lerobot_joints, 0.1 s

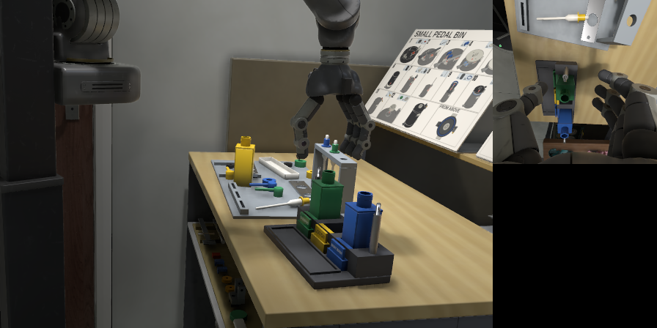R joints 69 36 21 103 -29 48 -29, 408 -440 1011, 5 -2 -100, 92 -39 6, 88, tips 0 -63 176, 30 50 178, 0 48 178, -30 48 178. Torso joints 867. Base. Camera -450 -1146 1234, 64 73 -24, 76 -65 6
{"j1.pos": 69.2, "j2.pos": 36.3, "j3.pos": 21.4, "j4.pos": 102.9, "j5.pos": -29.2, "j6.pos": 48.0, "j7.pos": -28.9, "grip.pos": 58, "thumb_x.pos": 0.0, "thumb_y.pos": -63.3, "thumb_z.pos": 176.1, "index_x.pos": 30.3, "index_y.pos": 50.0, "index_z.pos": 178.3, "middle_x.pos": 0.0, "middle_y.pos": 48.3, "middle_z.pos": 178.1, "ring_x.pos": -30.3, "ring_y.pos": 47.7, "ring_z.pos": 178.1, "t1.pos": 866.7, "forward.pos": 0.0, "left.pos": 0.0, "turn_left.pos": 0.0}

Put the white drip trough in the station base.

{"j1.pos": 63.7, "j2.pos": 34.4, "j3.pos": 21.3, "j4.pos": 107.2, "j5.pos": -28.3, "j6.pos": 44.6, "j7.pos": -22.0, "grip.pos": 44, "thumb_x.pos": 0.0, "thumb_y.pos": -52.3, "thumb_z.pos": 176.1, "index_x.pos": 30.3, "index_y.pos": 38.0, "index_z.pos": 178.2, "middle_x.pos": 0.0, "middle_y.pos": 36.3, "middle_z.pos": 178.1, "ring_x.pos": -30.3, "ring_y.pos": 35.7, "ring_z.pos": 178.1, "t1.pos": 866.7, "forward.pos": 0.0, "left.pos": 0.0, "turn_left.pos": 0.0}
